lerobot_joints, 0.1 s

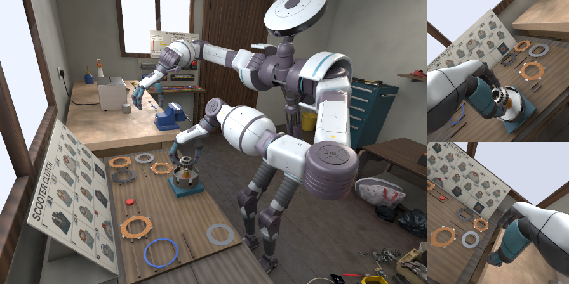R joints 145 82 -122 129 -115 63 -126, 600 -367 286, 0 1 -100, 100 0 0, 86, tips 22 5 153, 30 111 155, 6 112 154. L joints 92 40 -85 130 38 -80 70, 570 -11 150, 1 1 -100, -93 36 0, 51, tips 21 -22 153, 30 -93 154, 5 -93 154. Torso joints 484. Base. Camera 953 734 647, -51 -74 -44, -84 53 8
{"right_j1.pos": 145.1, "right_j2.pos": 81.9, "right_j3.pos": -122.2, "right_j4.pos": 129.1, "right_j5.pos": -115.4, "right_j6.pos": 62.7, "right_j7.pos": -126.0, "right_grip.pos": 72, "right_thumb_x.pos": 21.7, "right_thumb_y.pos": 4.9, "right_thumb_z.pos": 153.3, "right_index_x.pos": 29.9, "right_index_y.pos": 110.9, "right_index_z.pos": 154.8, "right_middle_x.pos": 5.8, "right_middle_y.pos": 111.7, "right_middle_z.pos": 154.4, "left_j1.pos": 91.7, "left_j2.pos": 39.6, "left_j3.pos": -85.0, "left_j4.pos": 129.8, "left_j5.pos": 37.6, "left_j6.pos": -80.3, "left_j7.pos": 69.8, "left_grip.pos": 43, "left_thumb_x.pos": 21.1, "left_thumb_y.pos": -21.7, "left_thumb_z.pos": 153.2, "left_index_x.pos": 30.3, "left_index_y.pos": -93.1, "left_index_z.pos": 154.5, "left_middle_x.pos": 5.4, "left_middle_y.pos": -93.4, "left_middle_z.pos": 154.4, "t1.pos": 484.0, "forward.pos": 0.0, "left.pos": 0.0, "turn_left.pos": 0.0}

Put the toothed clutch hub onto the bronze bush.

{"right_j1.pos": 145.1, "right_j2.pos": 81.9, "right_j3.pos": -122.2, "right_j4.pos": 129.1, "right_j5.pos": -115.4, "right_j6.pos": 62.7, "right_j7.pos": -126.0, "right_grip.pos": 72, "right_thumb_x.pos": 21.8, "right_thumb_y.pos": 4.9, "right_thumb_z.pos": 153.2, "right_index_x.pos": 29.9, "right_index_y.pos": 110.6, "right_index_z.pos": 154.7, "right_middle_x.pos": 5.8, "right_middle_y.pos": 112.0, "right_middle_z.pos": 154.3, "left_j1.pos": 91.3, "left_j2.pos": 39.5, "left_j3.pos": -85.2, "left_j4.pos": 129.7, "left_j5.pos": 37.0, "left_j6.pos": -80.2, "left_j7.pos": 69.9, "left_grip.pos": 30, "left_thumb_x.pos": 22.6, "left_thumb_y.pos": -44.2, "left_thumb_z.pos": 149.3, "left_index_x.pos": 29.8, "left_index_y.pos": -78.5, "left_index_z.pos": 151.9, "left_middle_x.pos": 5.8, "left_middle_y.pos": -85.1, "left_middle_z.pos": 152.5, "t1.pos": 484.1, "forward.pos": 0.0, "left.pos": -0.1, "turn_left.pos": 0.0}
